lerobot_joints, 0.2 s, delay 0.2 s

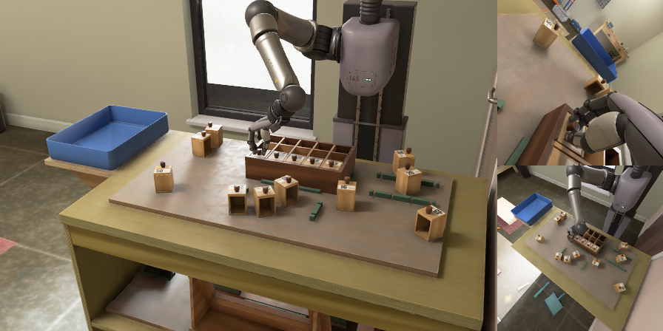R joints 123 25 35 99 -78 -87 156, 469 -207 99, -1 -3 -100, -20 -98 3, 9, tips 12 28 105, 21 50 105, 5 50 106, -8 36 47. Torso joints 765. Base. Camera 1660 297 721, -81 -37 -46, -40 92 -3
{"j1.pos": 123.4, "j2.pos": 25.4, "j3.pos": 35.2, "j4.pos": 99.3, "j5.pos": -77.5, "j6.pos": -86.9, "j7.pos": 156.2, "grip.pos": 12, "thumb_x.pos": 12.0, "thumb_y.pos": 28.0, "thumb_z.pos": 104.6, "index_x.pos": 21.3, "index_y.pos": 50.5, "index_z.pos": 105.0, "middle_x.pos": 5.2, "middle_y.pos": 49.7, "middle_z.pos": 105.8, "ring_x.pos": -8.4, "ring_y.pos": 36.2, "ring_z.pos": 46.6, "t1.pos": 765.4, "forward.pos": 0.0, "left.pos": 0.0, "turn_left.pos": 0.0}

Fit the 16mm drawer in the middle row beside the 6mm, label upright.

{"j1.pos": 127.5, "j2.pos": 23.3, "j3.pos": 37.6, "j4.pos": 100.4, "j5.pos": -76.4, "j6.pos": -88.6, "j7.pos": 151.7, "grip.pos": 27, "thumb_x.pos": 12.0, "thumb_y.pos": 22.0, "thumb_z.pos": 104.6, "index_x.pos": 20.2, "index_y.pos": 55.8, "index_z.pos": 105.0, "middle_x.pos": 5.2, "middle_y.pos": 57.0, "middle_z.pos": 104.8, "ring_x.pos": -8.3, "ring_y.pos": 34.0, "ring_z.pos": 52.9, "t1.pos": 765.5, "forward.pos": 0.1, "left.pos": -0.2, "turn_left.pos": 0.0}
